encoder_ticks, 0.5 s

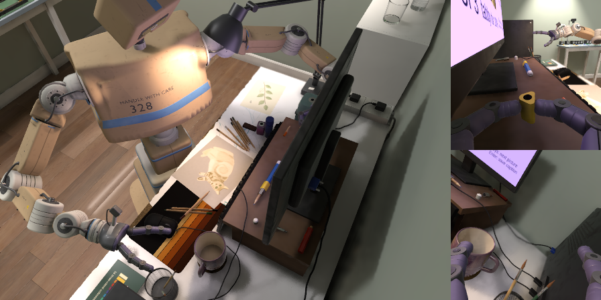R joints 37 47 -26 103 -36 1 117, 549 -190 222, 65 74 -17, 69 -50 52, 126, tips 0 -74 146, 0 74 147. L joints 21 79 -33 70 -38 77 126, 388 427 173, 39 -91 -9, -92 -40 1, 12, tips 0 16 129, 0 -13 130. Torso joints 413. Base. Camera 902 -155 1020, -54 27 -79, 48 88 -3
2467,2585,1757,3216,1636,2062,3385,126,0,-74,146,0,74,147,2286,2941,1678,2847,1616,2920,3480,12,0,16,129,0,-13,130,413,0,0,2048

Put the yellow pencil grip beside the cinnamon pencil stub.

2466,2584,1757,3216,1636,2062,3384,126,0,-74,146,0,74,147,2008,2858,2093,3072,1527,2668,3529,0,0,12,127,0,-5,126,414,0,0,2048
